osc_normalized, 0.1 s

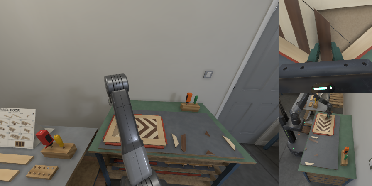R 579 210 867, -3 -3 -100, -71 71 0, 30. Base. Camera -77 8 1517, 88 6 -47, 7 -100 0

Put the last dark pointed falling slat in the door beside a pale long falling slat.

[0.002, -0.001, -0.025, 0.000, 0.000, 0.000, 1.00, 0.000, 0.000, 0.000]
